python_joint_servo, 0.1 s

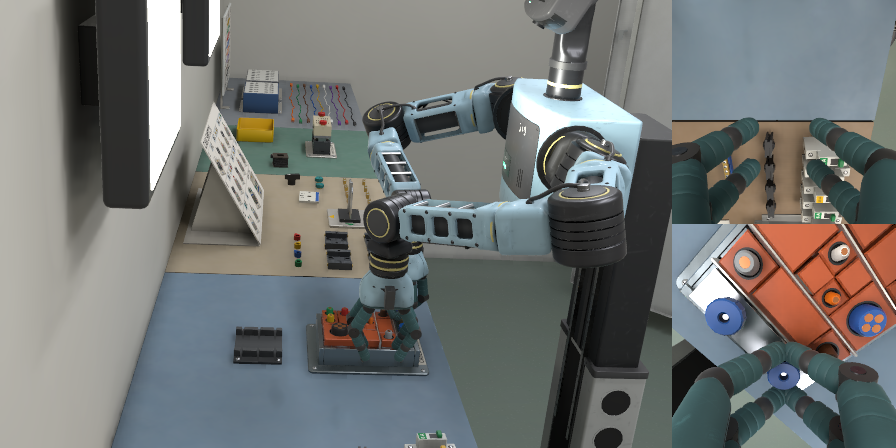R joints 73 25 -105 118 -114 79 -41, 299 -30 954, -1 -1 -100, 76 -65 -1, 0, tips 19 -4 130, 19 6 131, -19 4 130, -19 -3 129. L joints 108 75 -121 124 -94 76 -132, 383 294 1052, 0 0 -100, -100 1 0, 37, tips 19 27 131, 19 -26 131, -19 -27 131, -19 26 131. Torso joints 845. Base. Camera 567 1490 1722, -8 -93 -36, -100 6 6
right.servo_j([1.269, 0.432, -1.840, 2.064, -1.998, 1.371, -0.719])
right.gripper.move(0.000)
right.move_thumb(0.019, -0.004, 0.130)
right.move_index(0.019, 0.006, 0.131)
right.move_middle(-0.019, 0.004, 0.130)
right.move_ring(-0.019, -0.003, 0.129)
left.servo_j([1.885, 1.315, -2.112, 2.168, -1.636, 1.329, -2.309])
left.gripper.move(0.037)
left.move_thumb(0.019, 0.027, 0.131)
left.move_index(0.019, -0.026, 0.131)
left.move_middle(-0.019, -0.027, 0.131)
left.move_ring(-0.019, 0.026, 0.131)
torso.move(0.845)
base.move(0.000, 0.000, 0.000)

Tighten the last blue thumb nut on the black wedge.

right.servo_j([1.188, 0.454, -1.768, 2.071, -2.048, 1.431, -0.145])
right.move_thumb(0.019, 0.008, 0.124)
right.move_index(0.019, -0.012, 0.121)
right.move_middle(-0.019, -0.013, 0.121)
right.move_ring(-0.019, 0.012, 0.121)
left.move_index(0.019, -0.027, 0.131)
